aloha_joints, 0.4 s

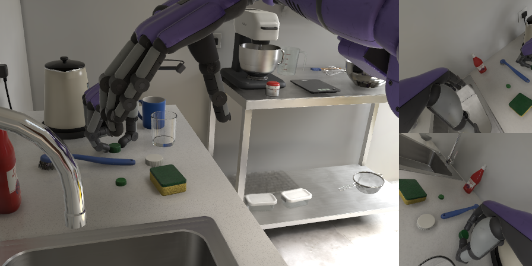R joints -56 135 41 89 113 -26 0, 903 -403 7, 3 2 -100, 86 50 4, 15, tips 29 53 196, 30 112 199, 11 76 130, -18 70 115, -37 69 104. L joints 102 15 -73 91 61 -98 69, 822 12 254, 0 0 -100, -100 0 0, 168, tips 26 19 216, 37 -182 218, 7 -183 219, -22 -184 213, -49 -181 180. Torso joints 402. Camera 964 671 491, -27 -89 -38, -96 27 4
[1.780, 0.270, -1.270, 1.582, 1.065, -1.708, 1.200, 1.00, 0.026, 0.019, 0.216, 0.037, -0.182, 0.218, 0.007, -0.183, 0.219, -0.022, -0.184, 0.213, -0.049, -0.181, 0.180, -0.975, 2.359, 0.716, 1.555, 1.969, -0.447, 0.002, 0.09, 0.029, 0.053, 0.196, 0.030, 0.112, 0.199, 0.011, 0.076, 0.130, -0.018, 0.070, 0.115, -0.037, 0.069, 0.104, 0.402]

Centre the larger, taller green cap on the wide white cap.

[1.780, 0.271, -1.270, 1.583, 1.066, -1.708, 1.201, 1.00, 0.026, 0.019, 0.216, 0.037, -0.182, 0.218, 0.007, -0.183, 0.219, -0.022, -0.184, 0.213, -0.049, -0.181, 0.180, -0.948, 2.356, 0.724, 1.569, 1.974, -0.473, 0.005, 0.00, 0.029, 0.057, 0.195, 0.031, 0.108, 0.197, 0.011, 0.075, 0.119, -0.017, 0.071, 0.107, -0.036, 0.070, 0.097, 0.402]
